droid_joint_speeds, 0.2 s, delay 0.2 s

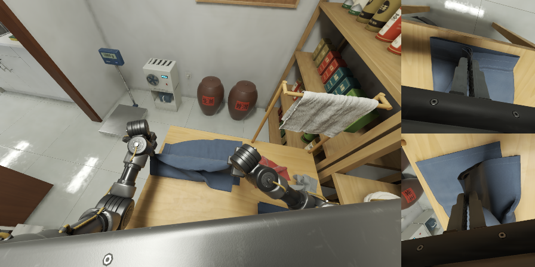R joints 9 25 -46 132 13 -112 145, 380 -192 979, 32 -11 -94, -89 30 -34, 6. L joints 19 3 -18 91 25 -110 63, 513 210 913, 0 0 -100, 95 -33 0, 5. Torso joints 915. Base. Head -6 54. Camera 123 -7 1601, 58 -6 -81, -10 -100 0

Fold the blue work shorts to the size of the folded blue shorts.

[0.01, -0.18, 0.39, -0.31, 0.32, 0.05, -0.73, 0.96, 0.08, -0.06, 0.01, -0.18, -0.01, 0.09, -0.01, 0.96, 0.000, 0.000, 0.000, 0.00, 0.00, 0.00]
